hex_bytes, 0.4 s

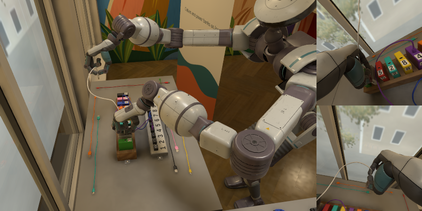R -284 585 986, -6 93 -37, -100 -6 1, 0, tips 23 46 134, 28 67 137, 9 56 78. L -152 774 789, -10 99 -7, 95 12 27, 0, tips 22 -47 133, 27 -67 137, 9 -56 79. Base. Camera 880, 0 61 79, 100 0 0

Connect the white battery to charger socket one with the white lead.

800800800800800800FFA8008008008008008008008008007F57F67FC800800800FFF800800800800800800800800800800800800
